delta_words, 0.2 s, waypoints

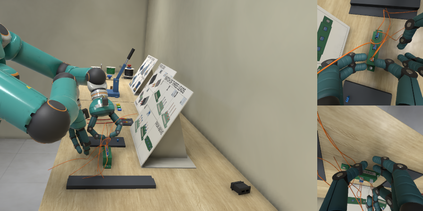R -215 396 991, 24 95 18, -61 1 79, 10, tips 0 -14 146, 12 13 147, -12 13 146. L -146 372 1046, 30 85 -44, -93 15 -35, 13, tips 0 16 130, 12 -14 131, -12 -14 130. Base. Camera 435, 2 22 98, 100 -9 0

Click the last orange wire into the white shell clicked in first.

R right 0 open 1t500500500i500501500m500500500 L left 1 up 2 tipaway 10 cw 3 tipleft 5 close 1t500499499i500500500m500500500 B500500500
